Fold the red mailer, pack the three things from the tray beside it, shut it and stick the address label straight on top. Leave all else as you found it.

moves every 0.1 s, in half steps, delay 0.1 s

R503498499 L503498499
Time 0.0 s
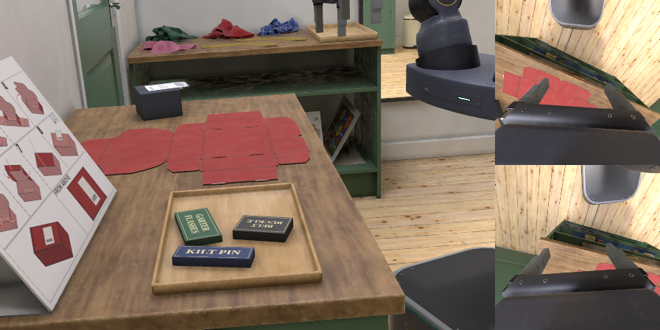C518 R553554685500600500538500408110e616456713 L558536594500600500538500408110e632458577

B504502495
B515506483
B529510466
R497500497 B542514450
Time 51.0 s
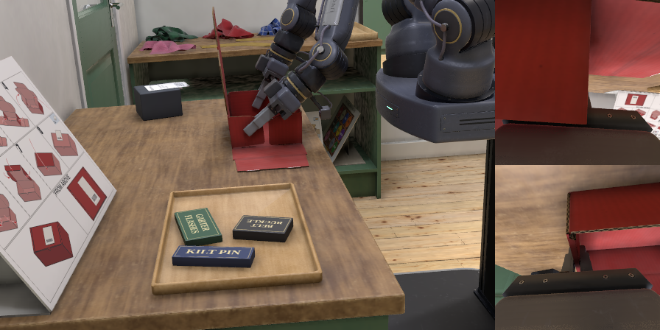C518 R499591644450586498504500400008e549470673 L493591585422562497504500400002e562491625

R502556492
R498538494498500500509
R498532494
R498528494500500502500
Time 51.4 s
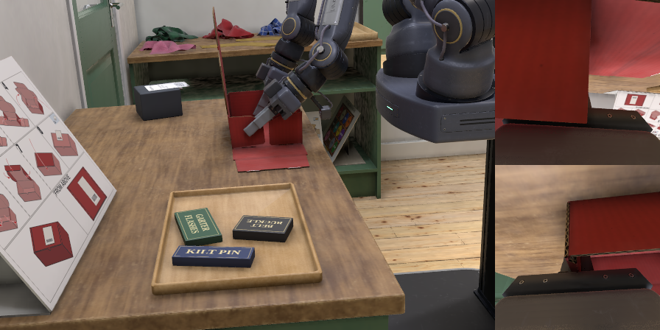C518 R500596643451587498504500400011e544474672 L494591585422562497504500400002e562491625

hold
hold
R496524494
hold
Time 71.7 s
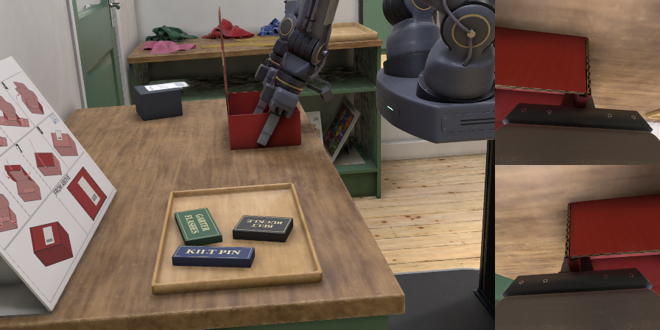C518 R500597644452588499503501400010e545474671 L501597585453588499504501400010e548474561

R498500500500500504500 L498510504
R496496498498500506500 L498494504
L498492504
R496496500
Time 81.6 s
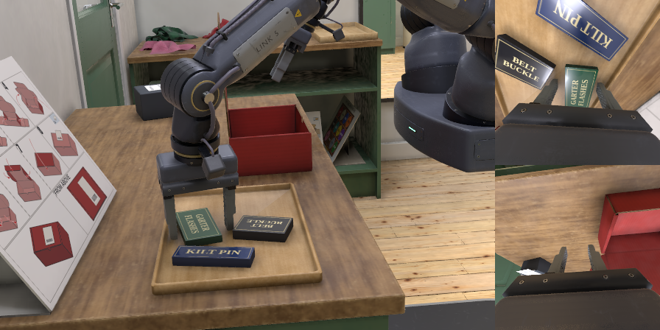C518 R512569620450587499503500400041e583457646 L476598473496598517403500475070e538499492

L502498502500500500494
hold
L502498502500500500494
L502498500
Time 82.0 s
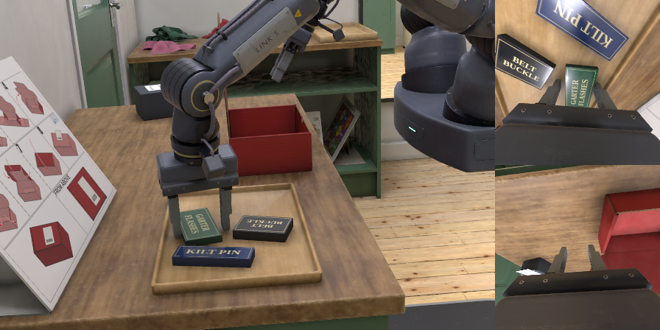C518 R512569620450587499503500400041e583457646 L476598473496598517403501475058e538499492

L502498500500500502494
hold
L502498500500500500494
hold
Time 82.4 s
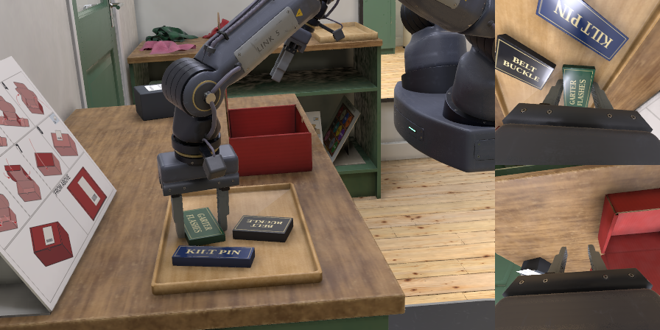C518 R512569620450587499503500400041e583457646 L476598473495598517403500475054e539499492

L502492502500500500494
L506462506500498500500
L511430511500494500500
L524434527500482500500
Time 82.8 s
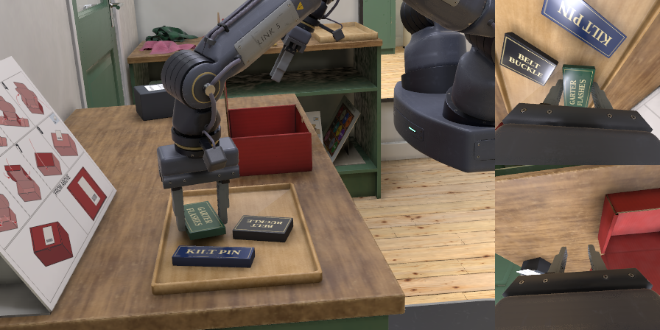C518 R512569620450587499503500400041e583457646 L476593473496598517403500474054e539497492

L538458542500470500500
L545476552500464500500
L547478553500462500500
L549478553500462498500
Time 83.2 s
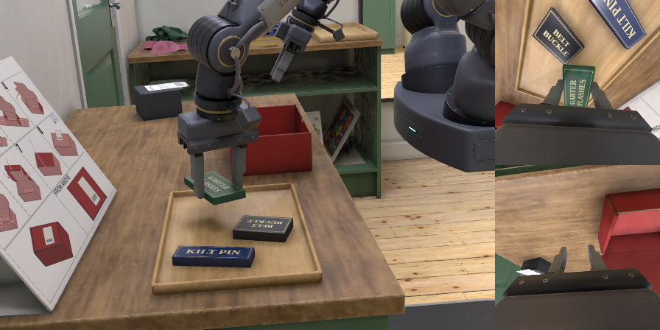C518 R512569620450587499503500400041e583457646 L484585482491598516412500453054e547483498

L549478553500462498500
L549478553500464500500e537454544
L549480553500464500500
L549478555500462500500
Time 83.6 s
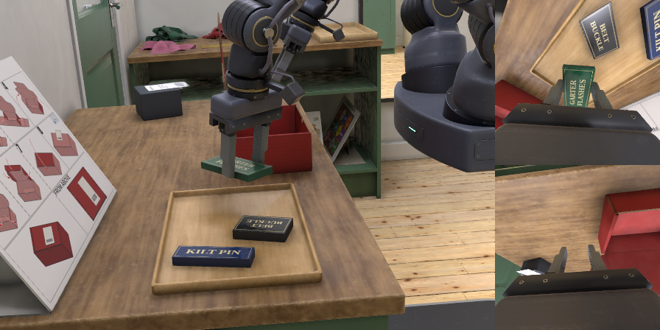C518 R512569620450587499503500400041e583457646 L494580493488598513428500431054e555472506

L549478553500462500500
L547480551500464498500
L549480553500464498500
L543482558500464500500
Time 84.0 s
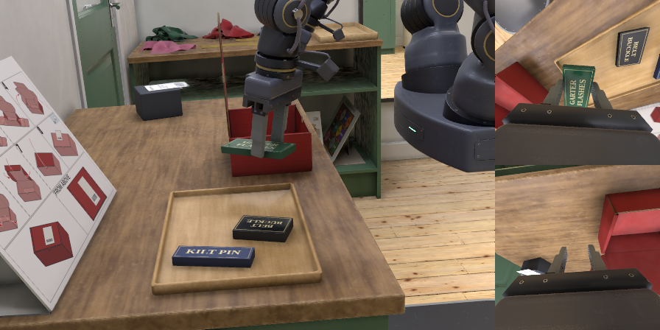C518 R512569620450587499503500400041e583457646 L504576505485598509450500413054e565463514

L538484564500466500500
L524488577500472500500
L513492587500480500500
L506496598500482500500e510500576
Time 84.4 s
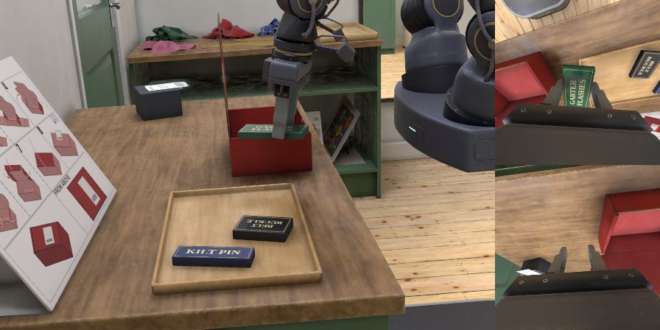C518 R512569620450587499503500400041e583457646 L511573520483598505471500404054e573459525

L502498604502484500500e509506584
L498498604502484500500e509512582
L498498602500484500500
L498498606500484500500
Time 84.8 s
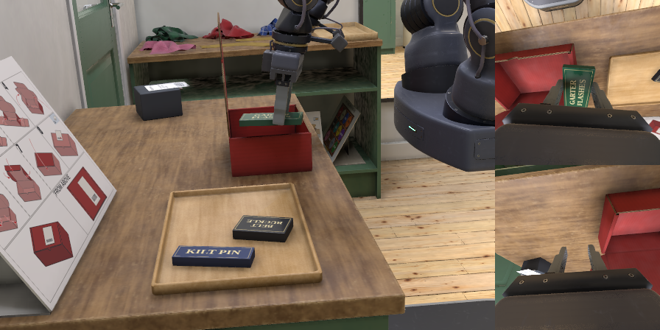C518 R512569620450587499503500400041e582456646 L510573542483599503483500401054e575459542

L498498606502484500500
L498498604502484500500
L498500604502484500500
L498506600500484500500
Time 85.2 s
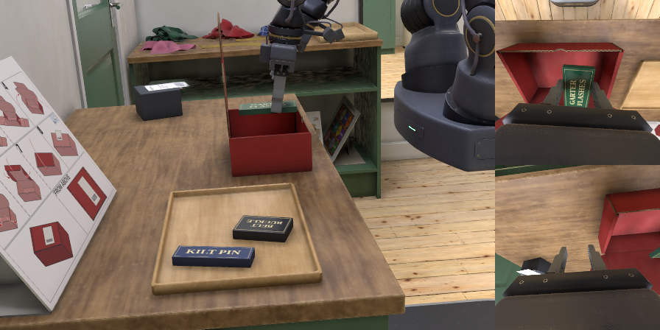C518 R512569620450587499503500400041e582456646 L510573564483599501496500400054e579464558

L497518592500486502500e510542570
L496548564500492502500e491546557
L496578538e468548542
L497590514502500500500e455544527
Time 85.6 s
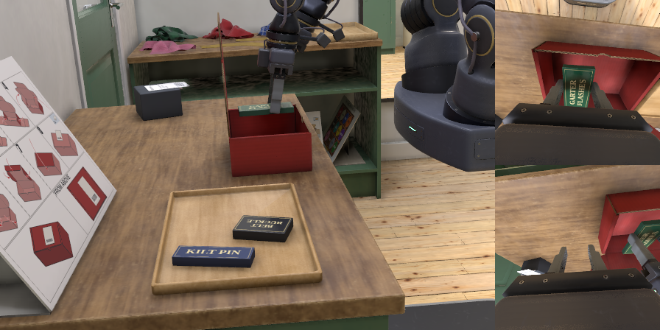C518 R512569620450587499503500400041e583457646 L509580582483598499504499400054e581473573

L498582500e459538516
L502562496
L502542498
L502518498
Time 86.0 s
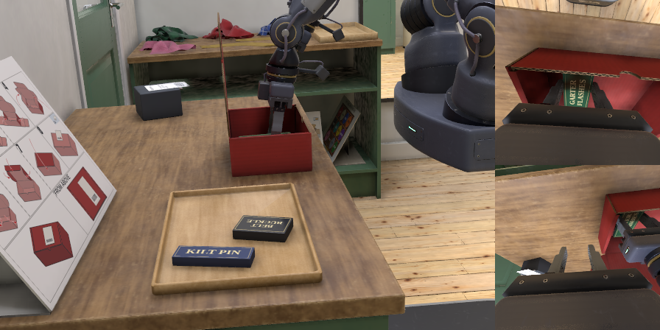C518 R512569620450587499503500400041e583457646 L508596583483599499504500400054e572481577

L502504498
hold
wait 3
L502498496
hold
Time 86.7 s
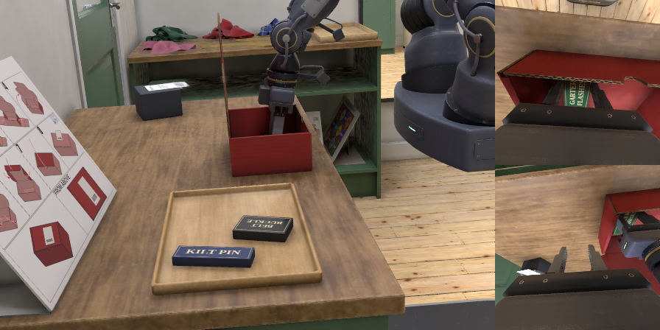C518 R512569620450587499503500400041e583457646 L508598583483599499504500400054e571482578

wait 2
L500500498500500500512
hold
L502498498
hold
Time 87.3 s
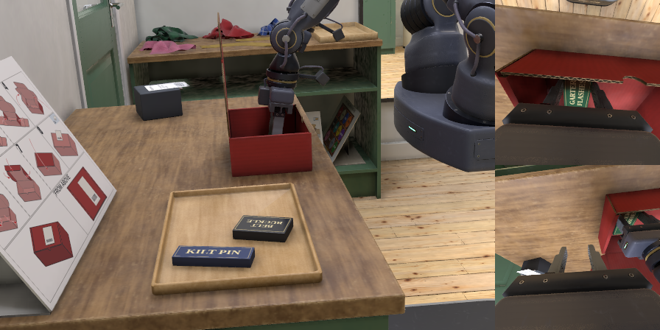C518 R512569620450587499503500400041e583457646 L508598582483599499504500400054e571482578

L502498498
hold
L504476498
L508432500
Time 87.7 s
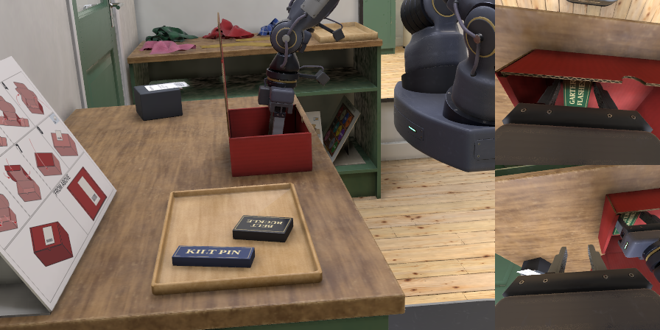C518 R512569620450587499503500400041e583457646 L508598582483599499504500400066e571482577

L510404493
L511406483
L508426463
L507452440500504500500e514464461
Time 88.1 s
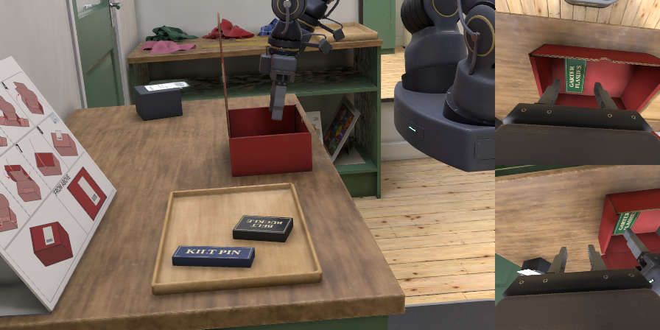C518 R512569620450587499503500400041e583457646 L510579580483598500504500400066e579473573

L505474416500506500500
L504488402500506500500
L502494392500506500500
L504496392500508500500
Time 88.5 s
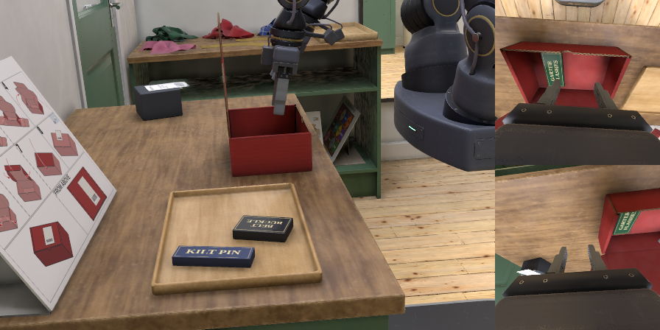C518 R512569620450587499503500400041e582456646 L511574562483598501500501400066e580465562

L504496390498508500500
L504496392498506500500
R502498500 L504496392500506500500e484488435
L504498392500506500500
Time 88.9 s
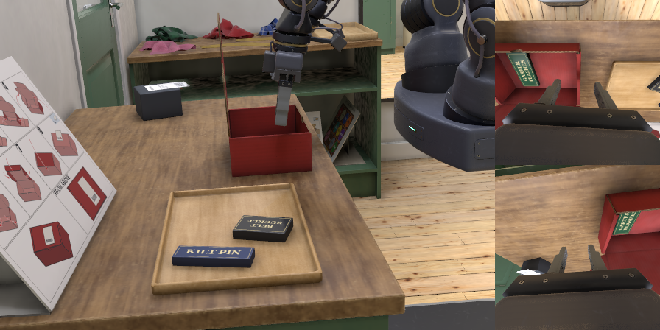C518 R512569620450587499503500400041e582456646 L511574538483598501494500400066e576460546

L502498394500506500500
L500498394500508500500
L494498392498508500500
L488502395498510500500
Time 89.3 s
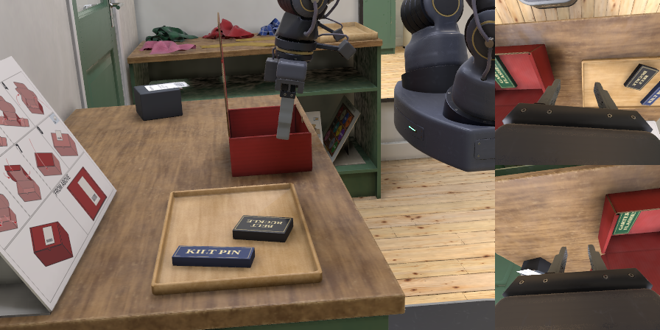C518 R512569620450587499503500400041e583456646 L511574515483598503488501401066e573459530

L480504399500512500500
L476506397500512500500
L472506397500512500500e465526448
L472506397500512500500e463530452
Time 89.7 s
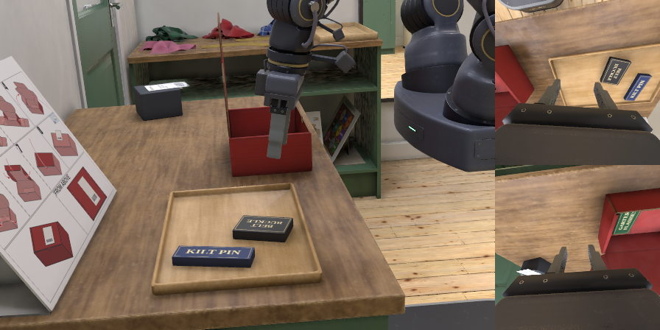C518 R512569620450587499503500400041e583456646 L506575494483599504480501402066e567461516

L472508395498512502500e463532448
L472508397498514502500e465534446
L479504421500510500500
L492502460500504500500
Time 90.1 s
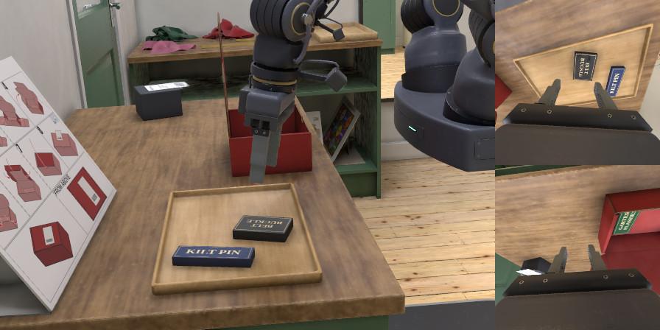C518 R512569620450587499503500400041e583456646 L500577472484599505471500404066e560468505

hold
hold
hold
hold
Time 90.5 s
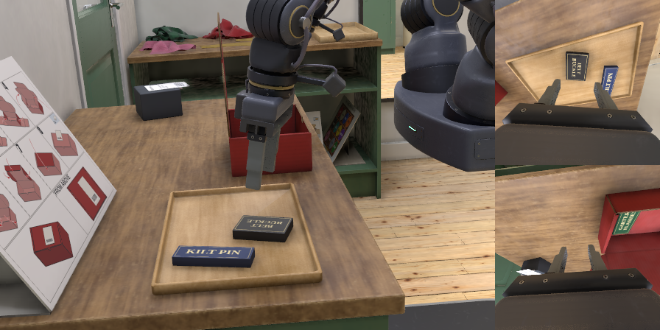C518 R512569620450587499503500400041e583456646 L499577469484599506470500405066e558470502

hold
L500498504
hold
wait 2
L502538504500500500518
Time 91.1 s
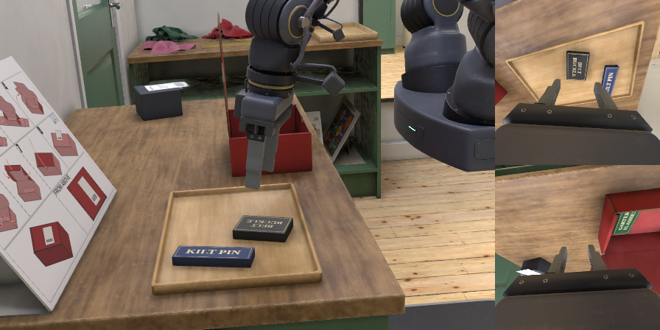C518 R512569620450587499503500400041e583456646 L499577469484599505470500405066e558470502

L502576506500498500500
L502584506
L500568504
L502552502
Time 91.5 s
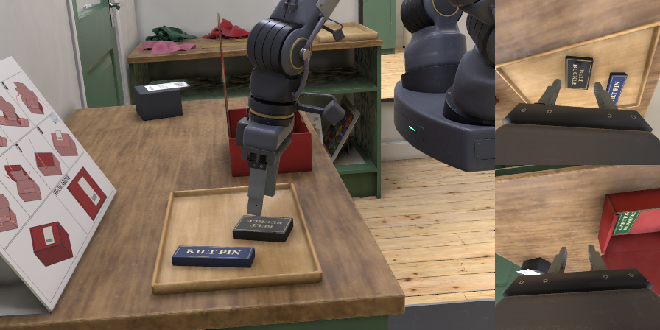C518 R512569620450587499503500400041e583456646 L499589470484599505471501404071e553475500

L502538500
L502520500
hold
hold
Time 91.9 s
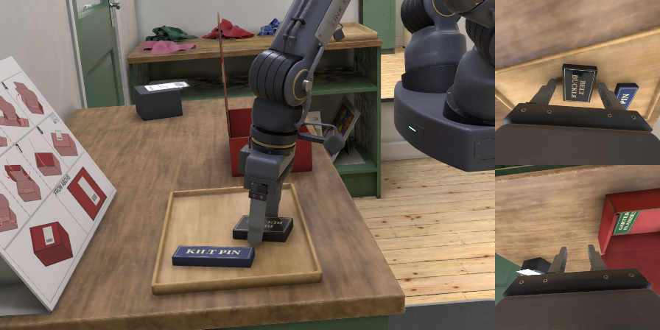C518 R512569620450587499503500400041e583456646 L499598470484599505471500404084e549480498

hold
L500498502500500500494
hold
L502498500
L502498500500500500494
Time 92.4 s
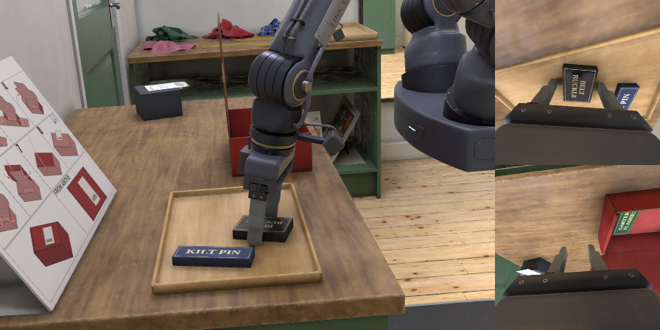C518 R512569620450587499503500400041e583456646 L499598471484599505471500404077e549480498

hold
L502498500500500500494
hold
L502498500500500502494
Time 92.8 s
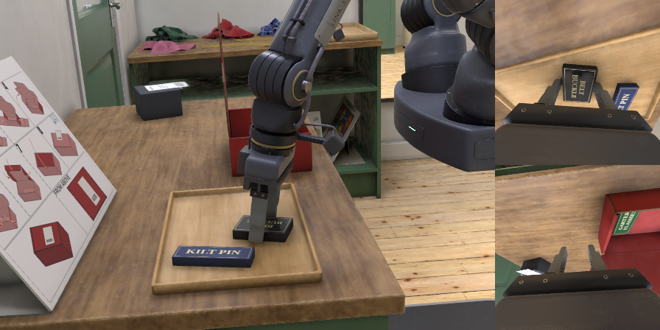C518 R512569620450587499503500400041e583456646 L499598471484599505471501404065e549480498

hold
L502500502500500500494
hold
hold
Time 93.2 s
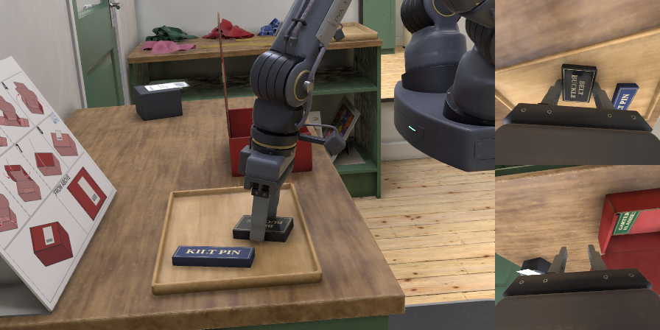C518 R512569620450587499503500400041e583456646 L499598470483598505471500404058e549480498

L502478504
L505442512500498500494e522468529
L510424531500494500500
L520438565500490500500
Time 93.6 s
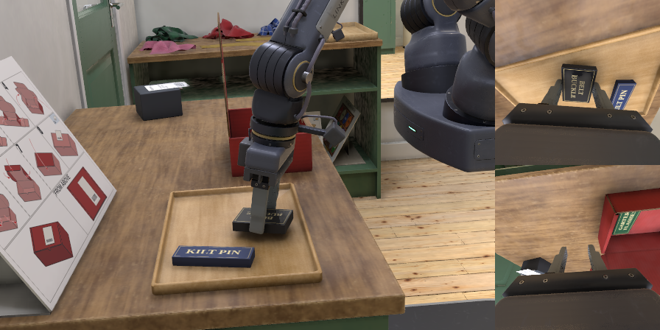C518 R512569620450587499503500400041e583457646 L499593471483598505471500404057e551477500

L525456585500488500500
L527464595500486500500
L529466594500484500500
L529466594500486498500
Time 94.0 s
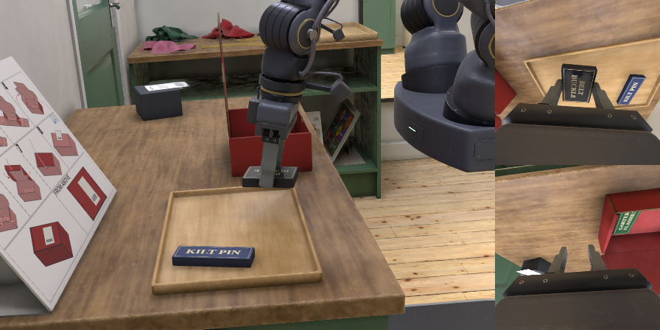C518 R512569620450587499503500400041e583457646 L504582488483598504480500402057e560466512

L528466597500486498500e540472572
L524470599500484500500e538478576
L516476599500486500500
L506484600500490500500
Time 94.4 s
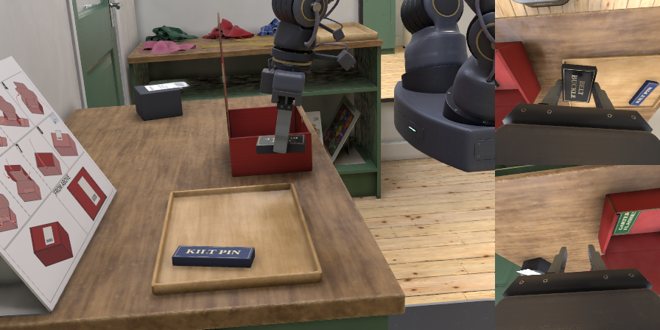C518 R512569620450587499503500400041e583457646 L509575508483598502491500400057e569460527

L498492602500494500500
L492496605500494500500
L488496607502494500500
L488498607502492500500e508520576
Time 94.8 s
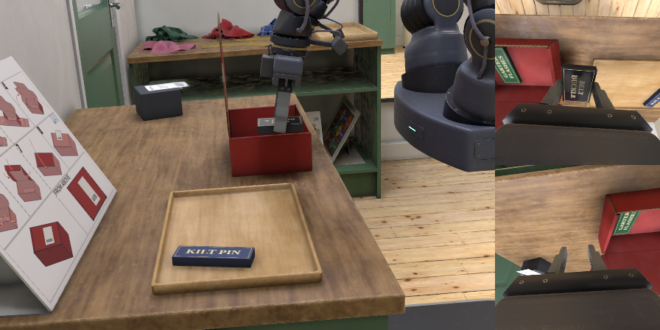C518 R512569620450587499503500400041e583457646 L509573530483599500498500400057e574460541

L488502601500492500500e506524576
L487510597500494502500e504528568
L488532579e487534555
L493564548502498500500
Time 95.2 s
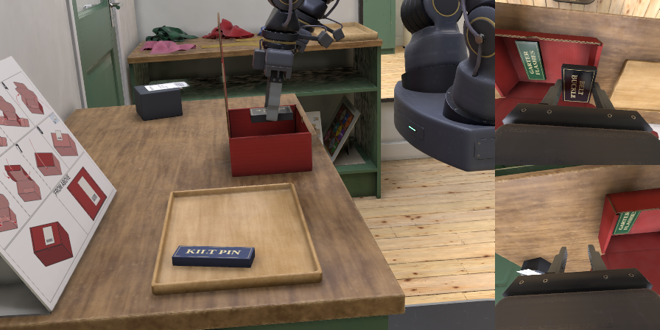C518 R512569620450587499503500400041e583456646 L506574552483599499503500400057e575465557

L495584522
L498588506
L500572498
L502554498
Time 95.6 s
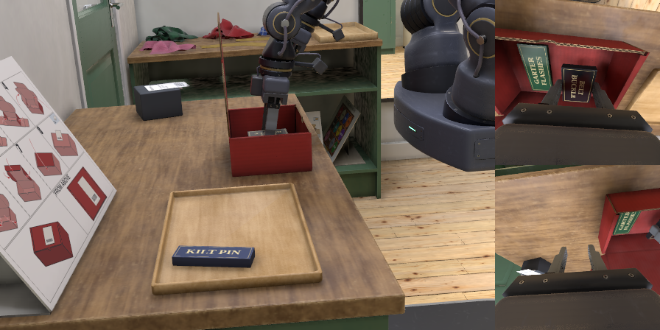C518 R512569620450587499503500400041e583457646 L504590559483599499504500400057e566474563

L502530498
hold
hold
hold
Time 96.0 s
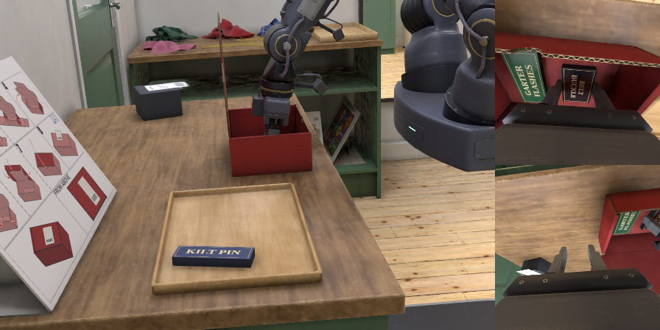C518 R512569620450587499503500400041e583456646 L504598559483599500504500400057e561477563

hold
hold
L502498496
hold
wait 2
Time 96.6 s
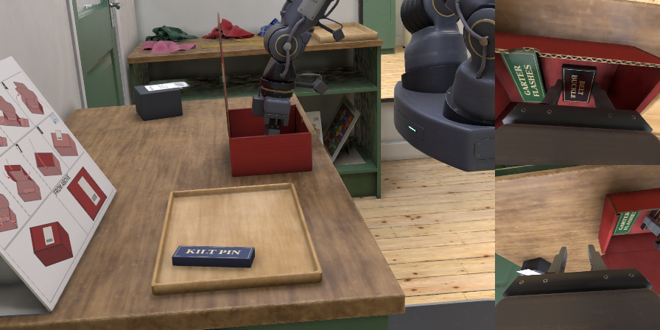C518 R512569620450587499503500400041e583457646 L504598559483599500504500400057e561477563

L502500500500500500512
hold
hold
hold
hold
